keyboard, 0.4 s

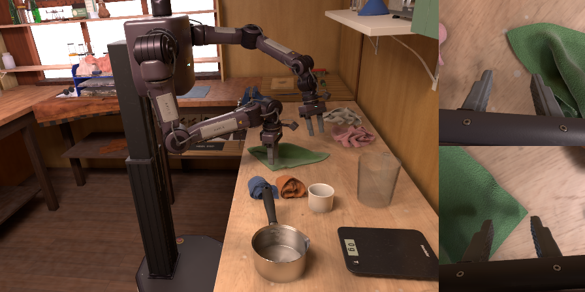R 169 587 1133, 4 100 -2, -44 0 -90, 45. L 373 547 1278, 15 95 -27, -87 0 -50, 46. Base. Camera 1514, -3 42 91, 100 7 0

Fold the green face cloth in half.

R> d4 f19 s1 i1 j2 L> d15 f41 s44 e8
